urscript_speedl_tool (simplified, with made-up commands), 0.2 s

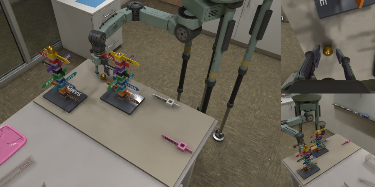R -217 999 1127, 1 100 0, -74 1 -67, 48. Base. Camera 1802, 0 72 70, 100 0 0

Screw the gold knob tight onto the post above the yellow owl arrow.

speedl(in_tool([0.000, 0.003, 0.040, -0.05, 0.01, 0.00]), a=5)
rq_move(208)
set_base([0.000, 0.000, 0.00])
